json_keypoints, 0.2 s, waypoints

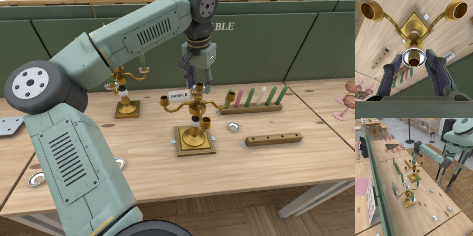R 651 -274 1043, 9 -17 -98, 87 49 0, 56. Base. Camera 232 -29 1353, 67 -26 -70, -36 -93 0
{"arm": {"points": [640.2, -253.7, 1160.7, 617.4, -292.2, 1042.9, 684.2, -255.0, 1042.7]}, "base": [0.0, 0.0, 0.000]}

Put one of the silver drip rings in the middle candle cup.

{"arm": {"points": [640.8, -254.0, 1159.9, 608.8, -297.0, 1042.2, 692.9, -250.2, 1041.6]}, "base": [-0.1, -0.1, 0.000]}
